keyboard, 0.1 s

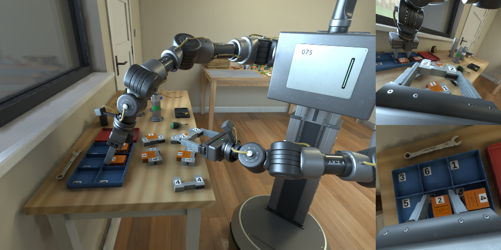R -256 407 600, -44 90 -4, -8 1 100, 50. L 31 331 607, -76 6 65, 65 0 76, 89. Camera 445, 1 43 90, 100 -3 0

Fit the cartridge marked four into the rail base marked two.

R> r9 w4 q3 L> x10
